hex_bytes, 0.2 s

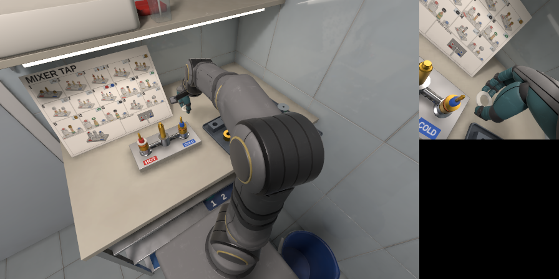R -84 436 515, 0 100 1, -46 -1 89, 25, tips 12 21 104, 20 58 106, 6 59 105. Base. Head -34 50. Camera 591, 0 76 64, 100 0 0

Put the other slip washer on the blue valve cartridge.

88C7FE86880B7FE779E02800800800800800800800800800800800800800800
